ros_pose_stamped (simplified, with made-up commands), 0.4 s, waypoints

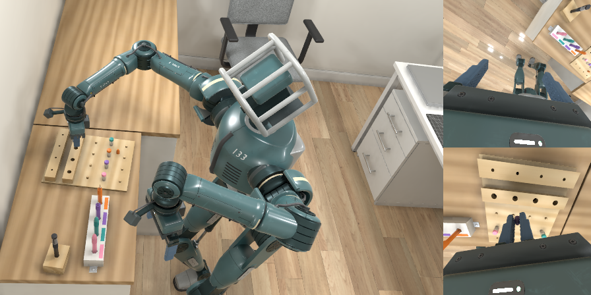R 491 -372 129, 0 0 -100, -10 -100 0, 12. L 440 253 451, 0 0 -100, 0 -100 0, 110. Base. Camera 735 791 1428, -41 -55 -72, -89 42 19
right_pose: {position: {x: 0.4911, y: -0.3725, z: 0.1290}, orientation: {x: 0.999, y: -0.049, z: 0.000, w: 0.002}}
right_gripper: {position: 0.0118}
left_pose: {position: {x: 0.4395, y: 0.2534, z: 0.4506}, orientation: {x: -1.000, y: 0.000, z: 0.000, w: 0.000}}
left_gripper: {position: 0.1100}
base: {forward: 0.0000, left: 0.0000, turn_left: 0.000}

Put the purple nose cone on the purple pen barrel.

right_pose: {position: {x: 0.4921, y: -0.2304, z: 0.1682}, orientation: {x: 0.985, y: 0.173, z: -0.002, w: 0.001}}
right_gripper: {position: 0.0000}
left_pose: {position: {x: 0.4396, y: 0.2535, z: 0.4505}, orientation: {x: -1.000, y: 0.000, z: 0.000, w: 0.000}}
base: {forward: -0.0002, left: -0.0002, turn_left: 0.000}
